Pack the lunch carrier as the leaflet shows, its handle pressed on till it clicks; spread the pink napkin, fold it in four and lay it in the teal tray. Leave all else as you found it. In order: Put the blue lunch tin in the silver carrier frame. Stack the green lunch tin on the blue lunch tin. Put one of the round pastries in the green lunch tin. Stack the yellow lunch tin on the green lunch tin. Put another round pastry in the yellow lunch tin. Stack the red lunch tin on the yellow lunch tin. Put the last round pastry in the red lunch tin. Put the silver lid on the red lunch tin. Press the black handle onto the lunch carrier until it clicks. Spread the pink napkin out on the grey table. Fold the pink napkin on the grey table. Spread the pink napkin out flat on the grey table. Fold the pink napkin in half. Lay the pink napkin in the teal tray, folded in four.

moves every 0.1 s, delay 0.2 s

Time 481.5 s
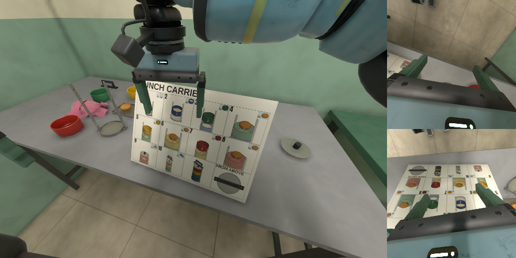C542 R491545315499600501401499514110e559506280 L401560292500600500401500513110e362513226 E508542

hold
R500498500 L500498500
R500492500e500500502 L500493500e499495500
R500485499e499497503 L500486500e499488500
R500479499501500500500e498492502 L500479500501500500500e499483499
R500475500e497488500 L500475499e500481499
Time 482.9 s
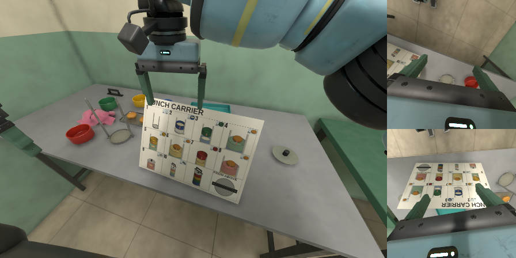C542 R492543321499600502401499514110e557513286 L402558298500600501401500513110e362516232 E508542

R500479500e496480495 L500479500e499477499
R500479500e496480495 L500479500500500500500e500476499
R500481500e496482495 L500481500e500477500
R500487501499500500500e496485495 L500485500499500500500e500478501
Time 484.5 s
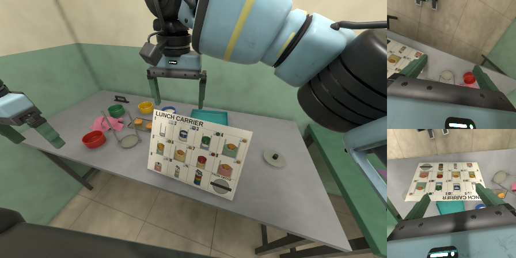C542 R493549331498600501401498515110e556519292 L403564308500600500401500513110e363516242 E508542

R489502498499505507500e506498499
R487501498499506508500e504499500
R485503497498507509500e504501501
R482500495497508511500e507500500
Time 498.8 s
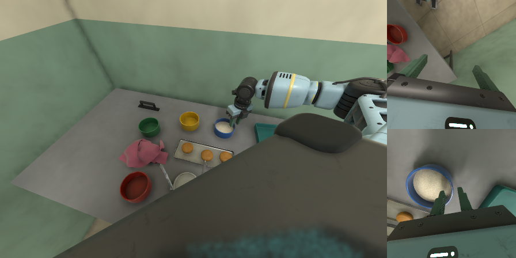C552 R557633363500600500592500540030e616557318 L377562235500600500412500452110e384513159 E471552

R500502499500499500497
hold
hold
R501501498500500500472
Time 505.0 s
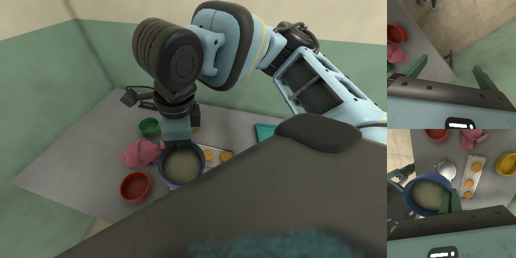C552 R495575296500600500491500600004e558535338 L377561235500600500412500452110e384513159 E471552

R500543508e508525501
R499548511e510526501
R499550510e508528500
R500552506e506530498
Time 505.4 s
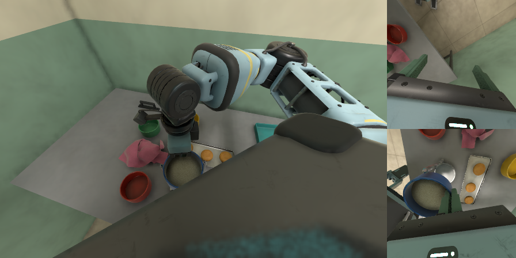C552 R495592299500600500491500600004e560544339 L377562236500600500412500452110e384513159 E471552

R500551503e505529497
R500551500e504528496
R500550499e502528495
R500543499e502523495
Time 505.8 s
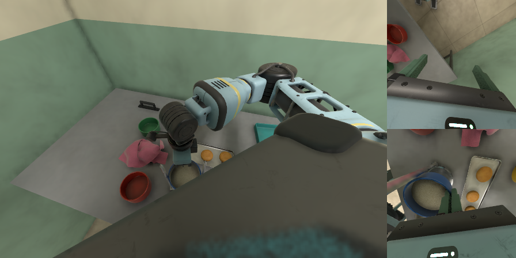C552 R495615302500600500491500600004e562556338 L377561235500600500412500452110e384513159 E471552

R500534499e501518496
R500521500
R500511500
R500506499
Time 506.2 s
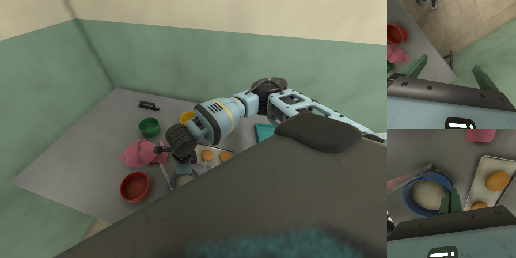C552 R494632302500600500491500600004e563567336 L377562235500600500412500452110e384513159 E471552

R500503499
hold
hold
R500500500500500500522
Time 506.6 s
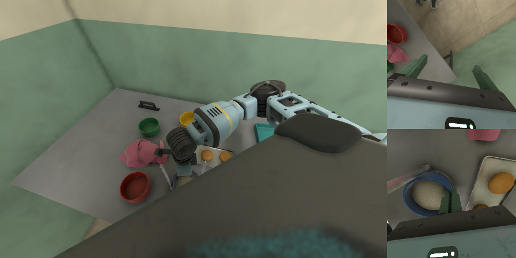C552 R495635302500600500491500600004e563569335 L377562235500600500412500452110e384513159 E471552

hold
hold
hold
R500498500
R500493500
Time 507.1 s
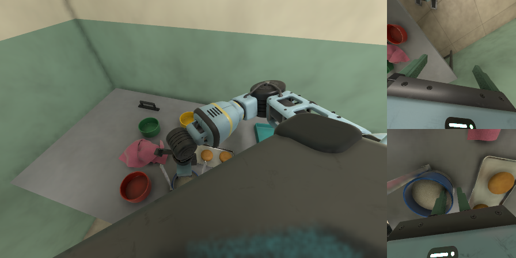C552 R494635302500600501491500600026e562569336 L377562235500600500412500452110e384513159 E471552

R500486500
R500473500
R500461500
R500454501
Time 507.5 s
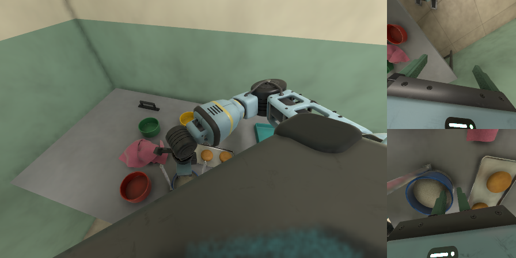C552 R494632302500600500491500600026e563567336 L377562235500600500412500452110e384513159 E471552

R500452501
R500451500
R501452500
R500452500e499470503
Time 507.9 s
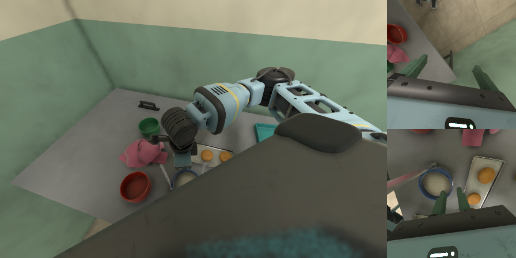C552 R494613302500600500491500600026e562558338 L377562235500600500412500452110e384513159 E471552

R500452501
R499452501
R500453500
R500463500
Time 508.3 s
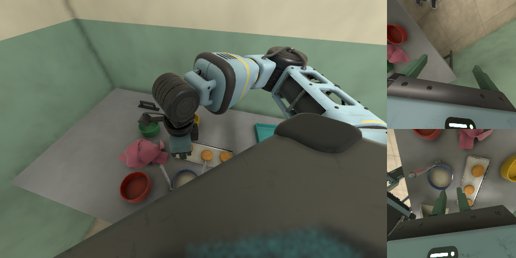C552 R495592302500600500491500600026e562545339 L377562235500600500412500452110e384513159 E471552

R500475500
R500488500
R500496500
hold
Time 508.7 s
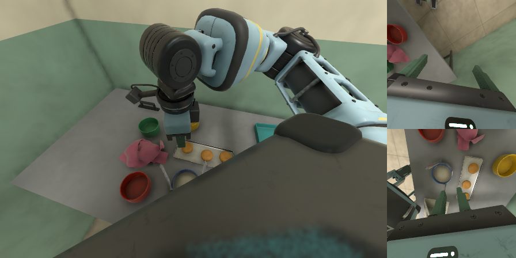C552 R495576302500600500491500600026e561537339 L377561235500600500412500452110e384513159 E471552

hold
R498502503500502500500
R496505506500505500500
R493509511500509500500
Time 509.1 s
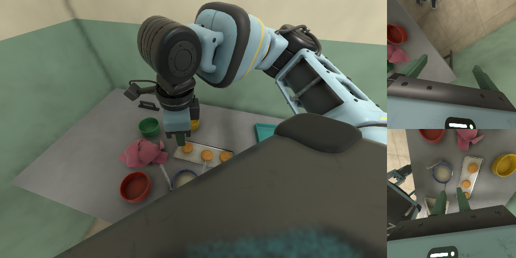C552 R495575302500600500491500600026e561536338 L377561235500600500412500452110e384513159 E471552

R490511515500512500503e499502500
R488513519500515500500
R487515521500517500500
R487516521500518500500
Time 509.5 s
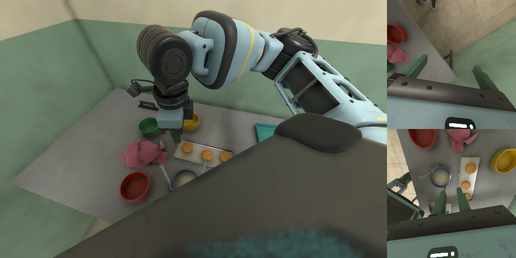C552 R491579307500600500506500600029e560537339 L377561235500600500412500452110e384513159 E471552

R486516521500518500500
R486516521501518500500
R486516521501518500503
R486516521500518500500
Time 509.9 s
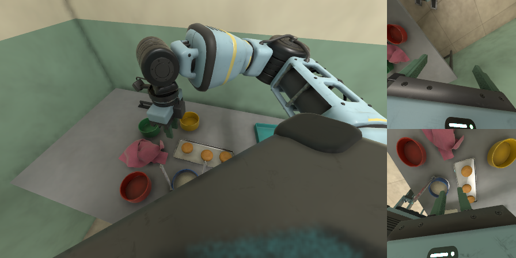C552 R485586316500600499532500595029e559541339 L377562235500600500412500452110e384513159 E471552

R486516522500518501500
R486515521501518501500
R487515521501518500500e491504499
R486516521500518500500e490504499
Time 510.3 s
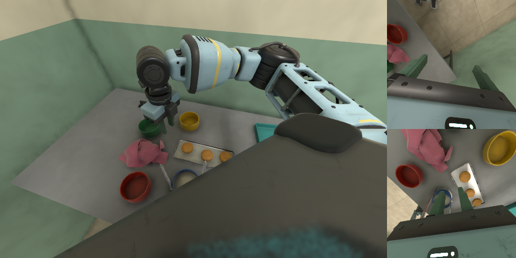C552 R479593325500600500556500583032e556545339 L377562235500600500412500452110e384513159 E471552

R486516521500518500503
R486516521500518500500
R486515522501518500503
R486516521501517500500
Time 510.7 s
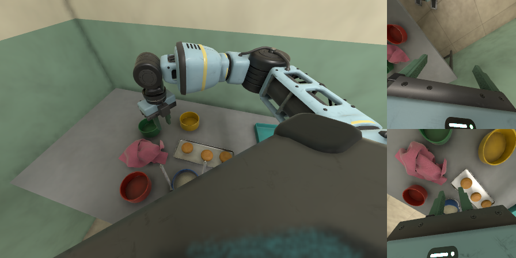C552 R474599334501600499577500564035e551547338 L377561235500600500412500452110e384513159 E471552

R486516521500518500500
R487516521500518501500
R486515522501518501500
R486516522501518500503
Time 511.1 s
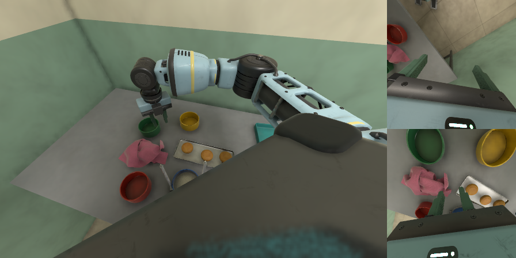C552 R468606344500600499591500542036e545551337 L377561235500600500412500452110e384513159 E471552

R486516521500518500500
R486516521500518500500
R487515521501517500500
R488514519501516500500
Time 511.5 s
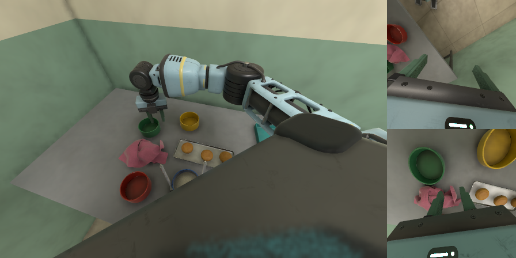C552 R462613353500600499599500516039e537554334 L377561235500600500412500452110e384513159 E471552

R489512517501514500500
R492509512500510500500
R496505506500505500500
R498502503500503501500
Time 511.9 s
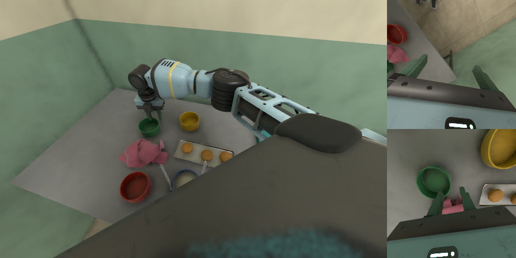C552 R457619361500600500600500493039e528557330 L377561235500600500412500452110e384513159 E471552

R499501502
hold
R499500501
R499500500
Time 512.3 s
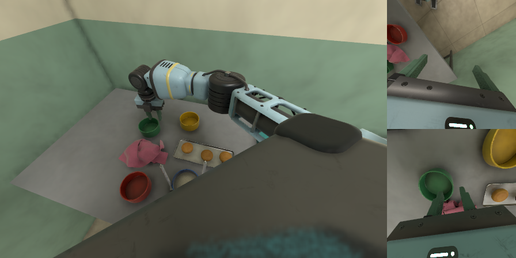C552 R456620362500600500599500489039e525558329 L377561235500600500412500452110e384513159 E471552

hold
hold
R501505500
R501512499501501499495e499502499
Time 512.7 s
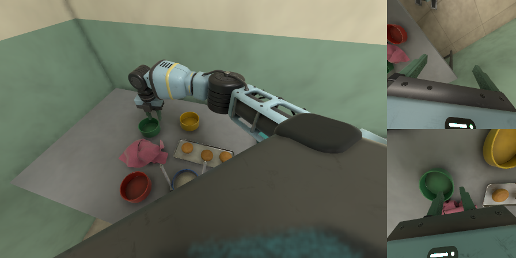C552 R456620362500600500599500489039e525558329 L377561235500600500412500452110e384513159 E471552

R501520499
R501524499500500500492
R502526499500500500500
R501524499
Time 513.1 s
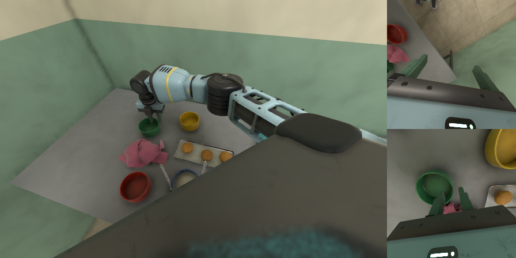C552 R456626362500600500599500489030e525559328 L377561235500600500412500452110e384513159 E471552

R500518500
R500512500
R500506500
hold
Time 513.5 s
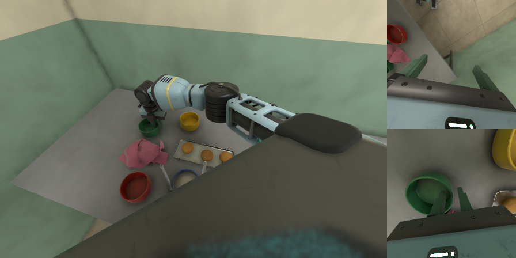C552 R456635362500600500599500489030e523565326 L377561235500600500412500452110e384513159 E471552

hold
R500500500500500500470
hold
hold
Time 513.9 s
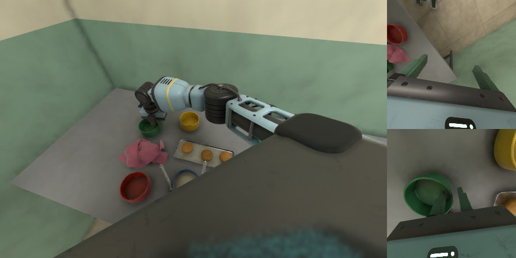C552 R456636362500600501599500489030e523566326 L377561235500600500412500452110e384513159 E471552

hold
hold
hold
R500493500
R501486498500498500500
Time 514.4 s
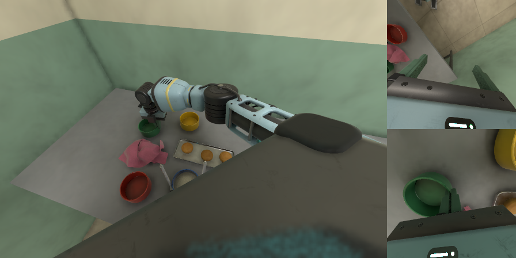C552 R456636362500600501599500489003e523566326 L377561235500600500412500452110e384513159 E471552

R503475495500494500500
R506468491500491500500
R507462488500487501500e521479514
R509461484499484500500e521478513
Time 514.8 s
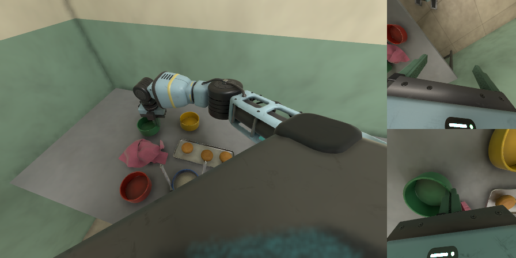C552 R458629360501600501600499495003e526563328 L377561235500600500412500452110e384513159 E471552

R510460483499482500500e520479511
R511461482500481500500e519481509
R511460483500481500500e517480507
R511461483499482500500e515481505
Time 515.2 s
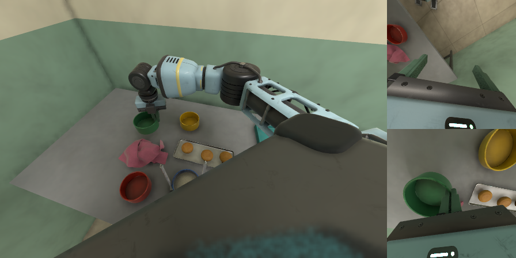C552 R461612353500600501598500519003e535554334 L377561235500600500412500452110e384513159 E471552

R510461482499482500500e513481504
R510461482500481500500e512480503
R510461482500481500500
R510460483499482500500
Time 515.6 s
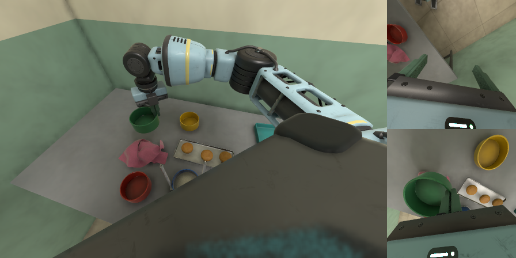C552 R466595346500600501589500545003e542546336 L377562235500600500412500452110e384513159 E471552

R511460483499482500500
R511461483500482500500
R510461483500482500500
R510462482499481500500e507475498
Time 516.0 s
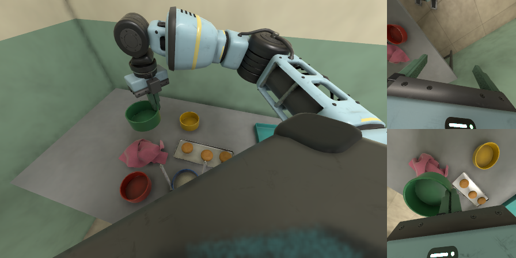C552 R471578338500600501573500568003e546538337 L377562235500600500412500452110e384513159 E471552

R512468480499481500500e510471497
R514475477500482500500e510477497
R516487473500482500500
R518498470499482500500
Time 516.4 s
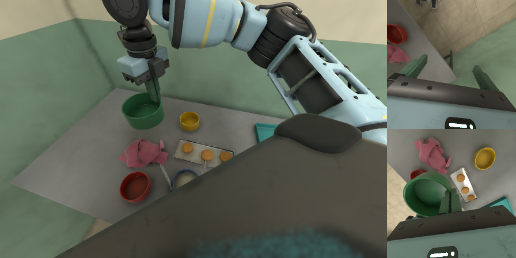C552 R476563330500600501552500586002e550528336 L377561235500600500412500452110e384513159 E471552

R520508467499481500500
R521511465499482500500
R522513463499482500500e511505502
R521512464499482500500
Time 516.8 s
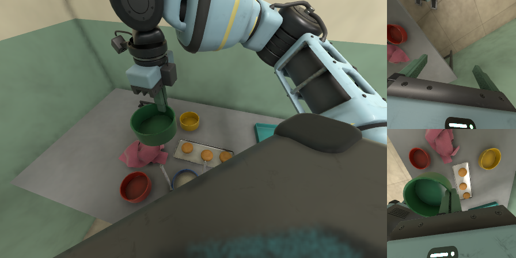C552 R483564316500600501526499597002e555527337 L377562235500600500412500452110e384513159 E471552

R520512467499483500500
R517510471500485500500
R512508479500489499500
R507504488499494499500
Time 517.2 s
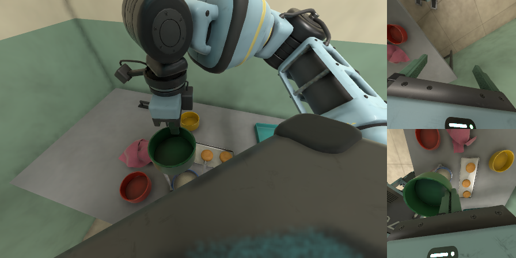C552 R492569301499600501500499600002e559529337 L377561235500600500412500452110e384513159 E471552

R503502494499497500500
R501500497
R501500498
hold
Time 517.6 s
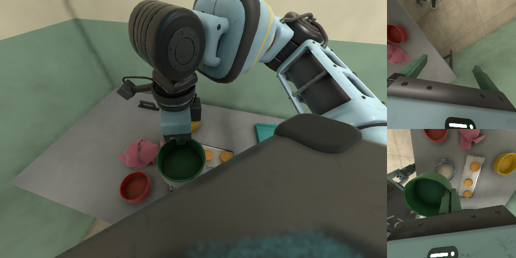C552 R495571297500600501492499600003e559531338 L377561235500600500412500452110e384513159 E471552

R500500500
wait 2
R500503499
R500507498499499499500
R499513498
